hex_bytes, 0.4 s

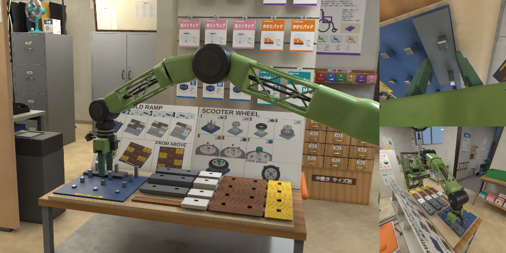R -306 449 1385, 0 100 0, 23 0 97, 55. Base. Camera 478, 1 19 98, 100 -3 0

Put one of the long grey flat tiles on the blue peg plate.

80080080080080080053A800800800
